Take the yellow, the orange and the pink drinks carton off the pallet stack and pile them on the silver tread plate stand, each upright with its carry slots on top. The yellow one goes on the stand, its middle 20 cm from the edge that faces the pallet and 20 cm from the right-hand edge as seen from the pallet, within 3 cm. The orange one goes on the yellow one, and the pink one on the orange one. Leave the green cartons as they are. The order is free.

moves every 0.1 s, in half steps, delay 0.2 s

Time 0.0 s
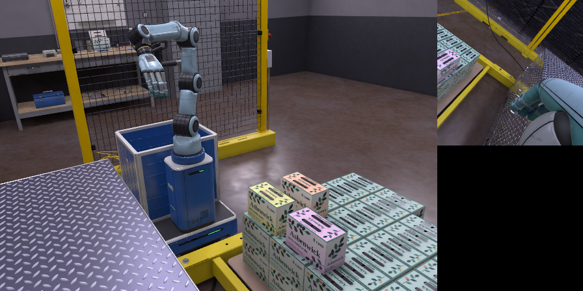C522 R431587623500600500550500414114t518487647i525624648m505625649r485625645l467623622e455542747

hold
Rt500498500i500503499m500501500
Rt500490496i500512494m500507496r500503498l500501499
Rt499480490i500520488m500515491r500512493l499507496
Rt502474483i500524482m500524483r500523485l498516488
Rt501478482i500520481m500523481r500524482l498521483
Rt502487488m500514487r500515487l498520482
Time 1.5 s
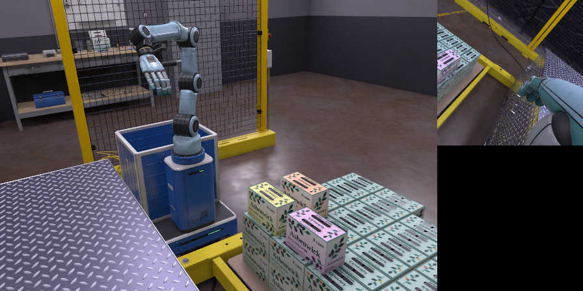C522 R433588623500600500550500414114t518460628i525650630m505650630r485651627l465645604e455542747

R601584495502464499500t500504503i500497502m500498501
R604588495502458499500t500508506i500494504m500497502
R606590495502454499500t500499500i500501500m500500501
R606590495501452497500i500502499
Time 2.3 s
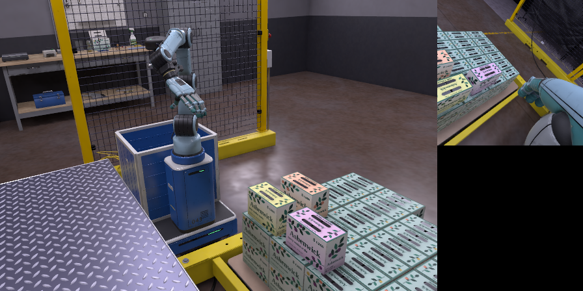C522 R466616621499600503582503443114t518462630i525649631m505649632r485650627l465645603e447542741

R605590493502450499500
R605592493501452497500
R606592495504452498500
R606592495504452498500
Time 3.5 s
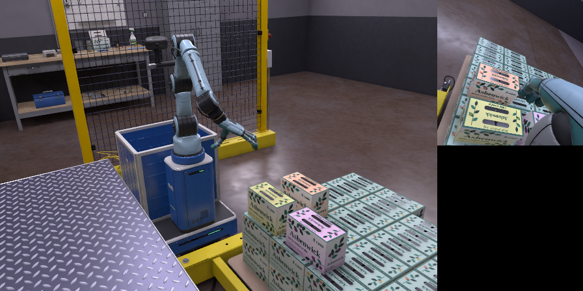C522 R513658619493600504598506518114t518462629i525649631m505649632r485650627l465645603e454547699

R603596494502452499500
R601594495502458499500
R595588495500468500500
R578574497500480500500
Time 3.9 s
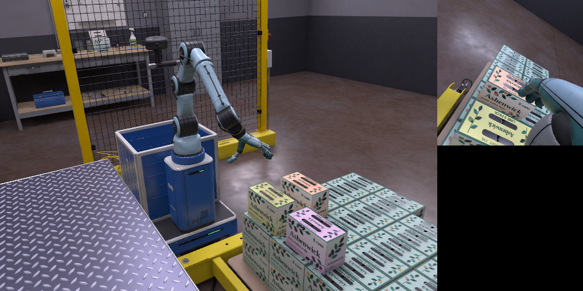C522 R532674618492600504588506546114t518462629i525649631m505649632r485650627l465645603e470557678

R558556497
R536534496499496498500
R517518499
hold
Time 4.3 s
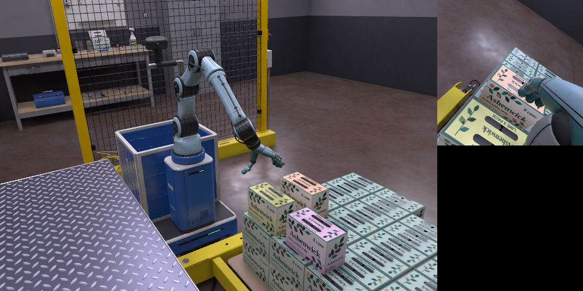C522 R542684617490600503584506554114t518462629i525649631m505649632r485650627l465645603e477562672

hold
hold
R503500501
R506510504
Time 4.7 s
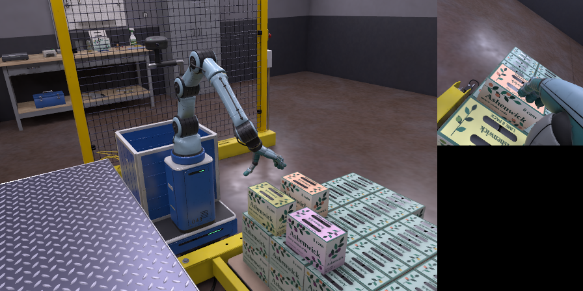C522 R543686617491600503584506554114t518462629i525649631m505649632r485650627l465645603e479564670

R514524507
R526550512
R534574517
R534596517
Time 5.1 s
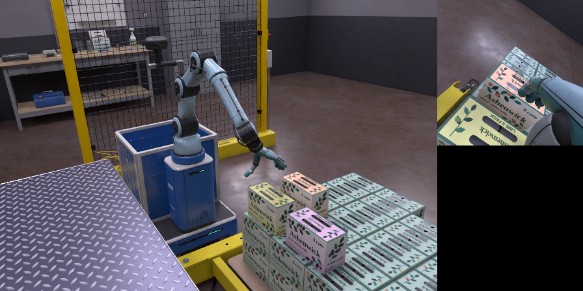C522 R545689618491600503584506554114t518462629i525649631m505649632r485650627l465645603e480565669

R529608515
R520610510
R512606507
R506592504
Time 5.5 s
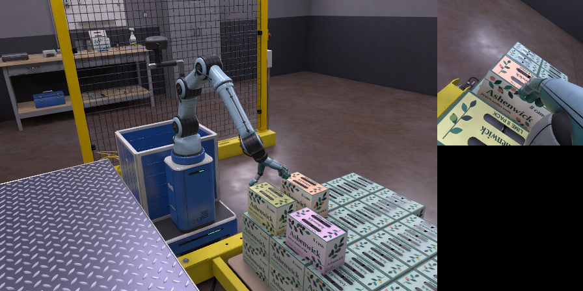C522 R550703620491600503584506554114t518462629i525649631m505649632r485650627l465645603e485570666

R502576504499498498500
R501554502
R500536500
R500518500
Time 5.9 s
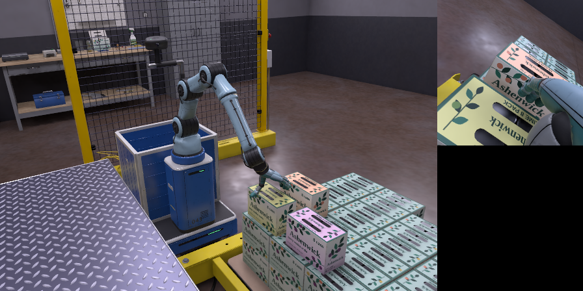C522 R551718621491600503584506555114t518462629i525649631m505649632r485650627l465645603e491580659

hold
hold
hold
R500500500t503498503i502495505m500496506r498496505
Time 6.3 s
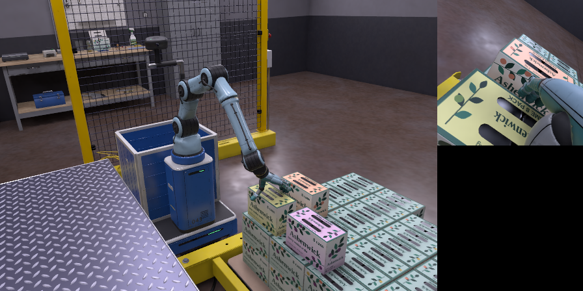C522 R551721621492600503583506555114t518462629i525649631m505649632r485650627l465645603e491581658

Rt506508510r498495506
Rt507519514i502489506m499491505r498486507
Rt497515510i502487506m499489505r498486506
Rt491526510i505494504m497491505r494485506
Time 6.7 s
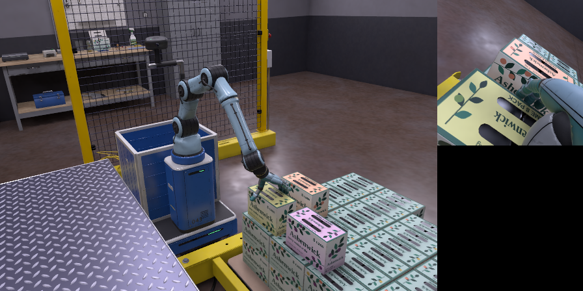C522 R551721621492600503583506555114t523469638i527643636m504645638r483644633l465645603e491581658

Rt490539509i499495504m499486503r495485504
Rt494539507i498495504m501485503r503495504
Rt500539503i497495504m503495505r505495504
Rt505538500i498494504m502495505r505495504
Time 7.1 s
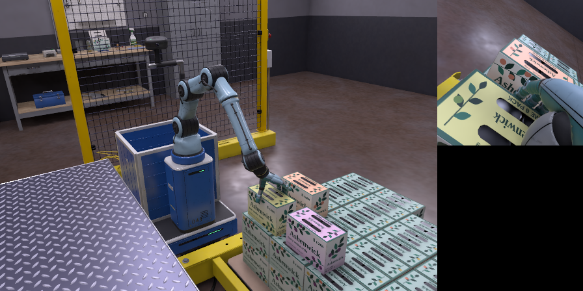C522 R551721621492600503583506555114t514502650i528637640m502634641r479633637l464645604e492581658

Rt507538499i498486505m501487503r502485504
Rt507537498m500485502r501484504
Rt504537497
Rt501538497i499486505m500486503
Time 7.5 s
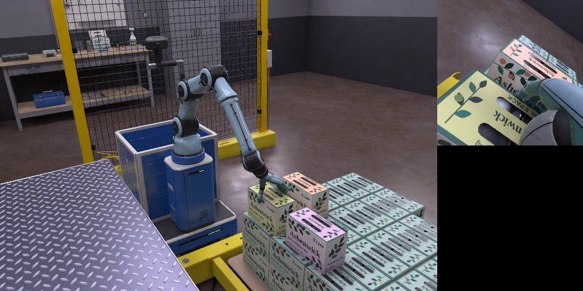C522 R551721621493600503583505555112t516507650i528638640m504636643r483634639l465645603e491581658

Rt498538497
Rt496539497
R498496501t495540496i499487505
R498494501
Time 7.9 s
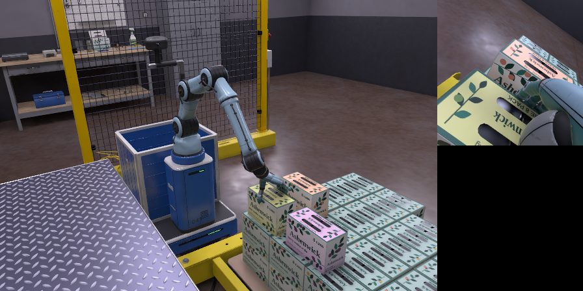C522 R551721621493600503583505555113t515507650i528638640m503636643r482634639l465645603e491581658

R498490501
R499488498
R499486498
R499484498
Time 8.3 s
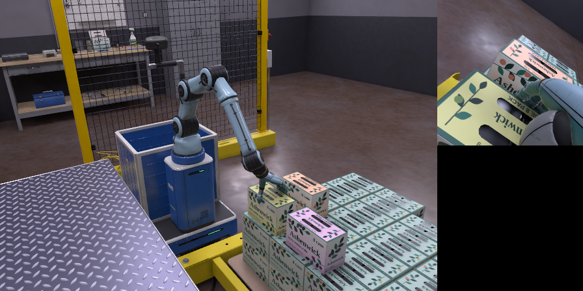C522 R551721621492600503584505555113t513507649i527638640m503636643r482634638l465645603e491581658

R499482498
R499480498
hold
R501478497
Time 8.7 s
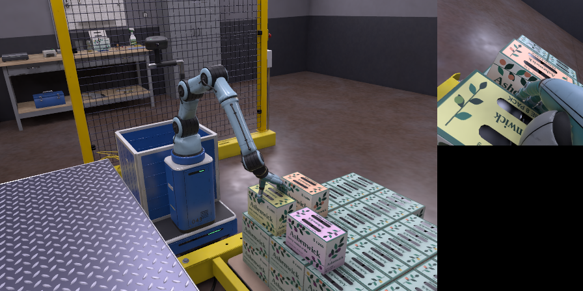C522 R551720621492600504584505554113t513507649i527638640m503636643r481634638l465645603e491581658

R502476499
hold
R502474499
R503474496
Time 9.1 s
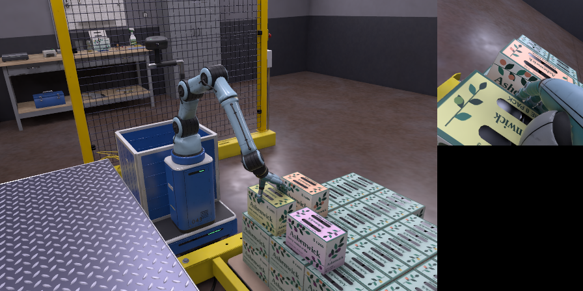C522 R551720621491600504584505554113t512507649i527638640m503636643r481634639l465645603e491581659

R503472496
R503472496
hold
R502472499
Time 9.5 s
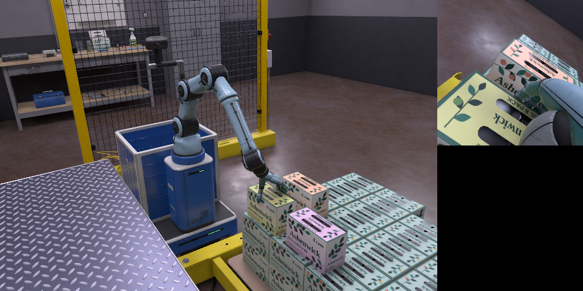C522 R551720621490599503583506555112t512506649i527637641m503635644r482634639l465645603e491580659

R502472499
R502472499
R502472499
R502454499
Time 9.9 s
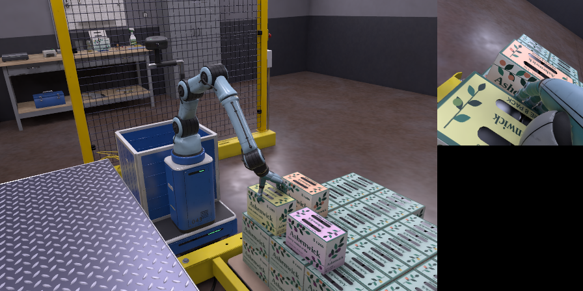C522 R551718621490599503583507555112t512506649i527637641m503635644r482634639l465645603e491580659

R502456499500500496500
hold
hold
R500482500500502496500
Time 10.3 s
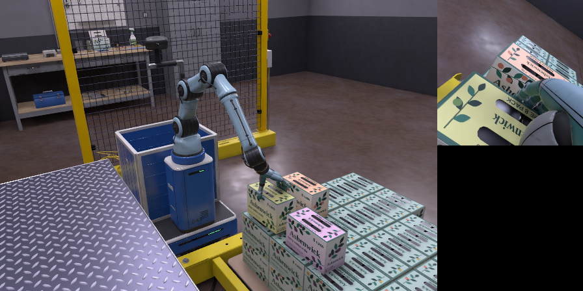C522 R551715621490600503583507555112t512506649i527637641m503635644r482634639l465645603e490578660

hold
hold
hold
hold
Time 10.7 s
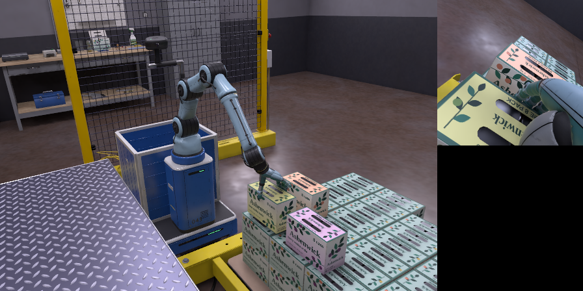C522 R551715621491600503584506554112t512506649i527637641m503635644r482634639l465645603e490578660

hold
R500478500
hold
hold
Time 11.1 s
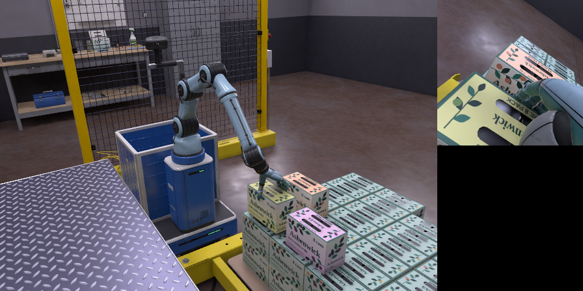C522 R551715621491600503584506554112t512506649i527637641m503635644r482634639l465645603e490578660

R500474500
R498468501500500496500
R496456500
R488446499
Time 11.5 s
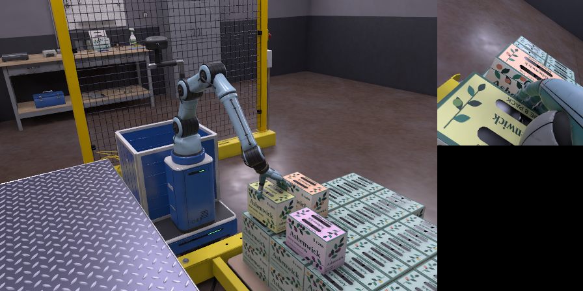C522 R551714621491600503584506554112t512506649i527637641m503635644r482634639l465645603e490577661

R480434494
R467422491
R455410488
R442402485
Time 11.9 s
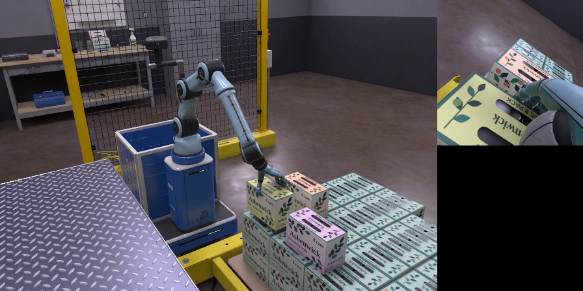C522 R549709621491600503584505554112t512506649i527637641m503635644r482634639l465645603e488575662

R428394483501504497500
R415388478501510497500
R405384476499520498500
R400382474499530498500
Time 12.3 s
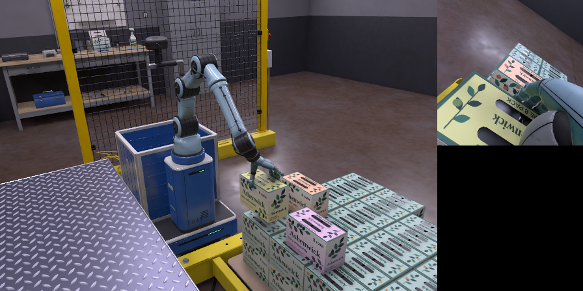C522 R539697618492600503584505554112t512506649i527637641m503635644r482634639l465645603e480568667

R400388474499538498500
R405394476501544497500
R412404477501548497500
R417410479501550497500
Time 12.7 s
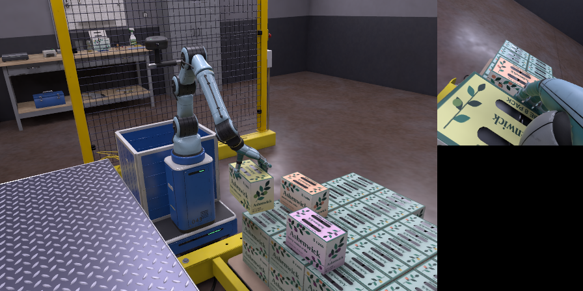C522 R522680613493600505593505536112t512506649i527636641m503635644r482634639l465645603e465557677

R420414480501552497500
R422416479499552498500
R423418481499552498500
R423418481499552498500
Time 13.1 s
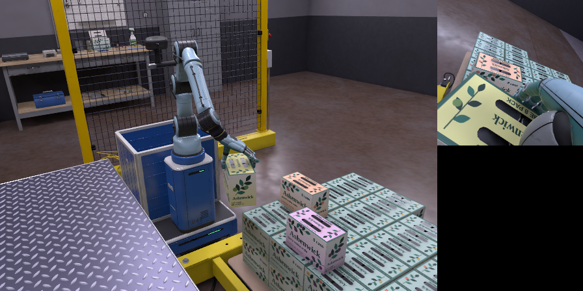C522 R510670611495600507599505512112t512506649i527636641m503635644r482634639l465645603e458553684

R420420480499550498500
R420418480499550498500
R420420480499550498500
R420420480497552499500
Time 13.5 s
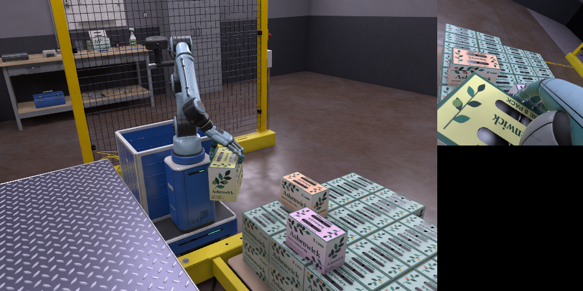C522 R498660608497600509599505484112t512506649i527636641m503635644r482634639l465645603e452549695

R420420480497550499500
R419420478497550499500
R419420478497550499500
R417420479497552499500
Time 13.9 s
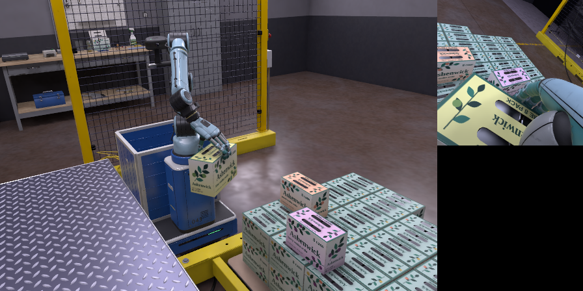C522 R483649604500599511588505453112t512506649i527636641m503635644r482634639l465645603e447545707

R417420479497552499500
R417422479497552499500
R417422479496550500500
R416422480496550502500
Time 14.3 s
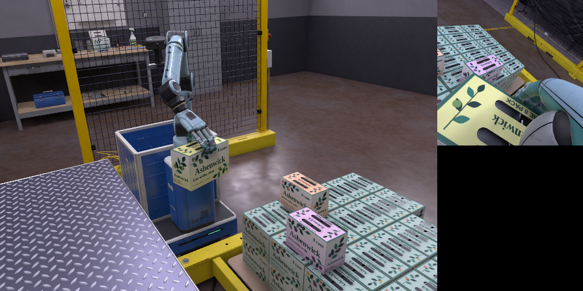C522 R472641601504599511574505433112t512506649i527636641m503635644r482634639l465645603e446544713

R415424478496550502500
R415424478496552502500
R415424478496552502500
R415426478496550502500
